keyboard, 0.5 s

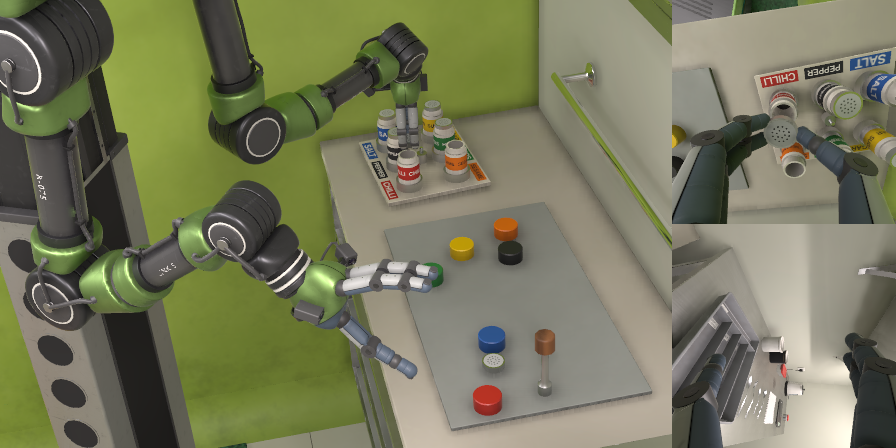R 4 841 1000, 91 20 -36, 19 -98 -8, 126, tips 0 -75 146, 12 74 147, -12 74 147. L 30 1117 1902, 0 100 0, 6 0 100, 27, tips 0 20 143, 12 -23 146, -12 -23 146. Base. Camera 1246, -6 57 82, 99 10 0

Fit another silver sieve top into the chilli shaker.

L> a3 f22 w1 x15
